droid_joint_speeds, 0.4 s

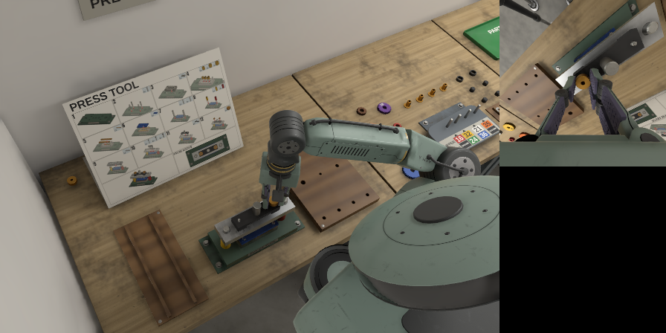R joints 92 111 -54 133 131 -99 98, 482 -70 1004, -1 0 -100, 73 68 -1, 23. Torso joints 603. Base. Camera 135 382 1931, 40 -41 -82, -65 -76 6

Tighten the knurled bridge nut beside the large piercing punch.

[0.01, 0.00, 0.00, 0.00, 0.00, 0.00, 1.94, 0.85, -0.001, 0.000, 0.000, 0.000]
